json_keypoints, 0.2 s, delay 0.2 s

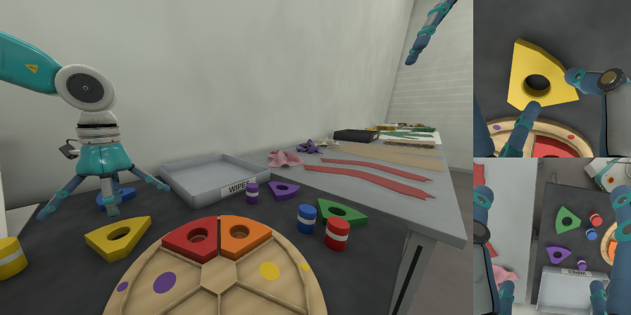R 436 -385 349, 0 0 -100, 0 100 0, 126, tips 0 -73 123, 72 0 123, 0 72 123, -72 0 123. L 466 217 64, -1 0 -100, 88 47 -1, 37, tips 0 25 123, 96 0 109, 0 -25 123, -96 0 109. Base. Camera 171 -6 242, 96 -6 -27, -7 -100 0
{"right": {"points": [435.2, -385.5, 469.2, 435.5, -458.5, 349.1, 435.7, -312.4, 349.2], "thumb": [0.0, -72.6, 123.2], "index": [72.4, 0.0, 123.3], "middle": [0.0, 72.4, 123.3], "ring": [-72.4, 0.0, 123.3]}, "left": {"points": [467.6, 217.0, 184.4, 491.5, 230.7, 64.2, 441.2, 203.8, 64.6], "thumb": [0.0, 25.0, 122.8], "index": [95.7, 0.0, 108.8], "middle": [0.0, -25.4, 122.7], "ring": [-96.2, 0.0, 108.6]}, "base": [0.0, 0.0, 0.000]}

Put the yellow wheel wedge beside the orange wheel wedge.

{"right": {"points": [435.1, -385.4, 469.3, 435.5, -458.4, 349.2, 435.7, -312.3, 349.3], "thumb": [0.0, -72.5, 123.2], "index": [72.3, 0.0, 123.3]}, "left": {"points": [467.7, 218.2, 174.6, 491.6, 231.7, 54.4, 441.4, 205.2, 54.8], "thumb": [0.0, 25.1, 122.8], "index": [95.6, 0.0, 108.9], "middle": [0.0, -25.5, 122.6], "ring": [-96.7, 0.0, 108.5]}}
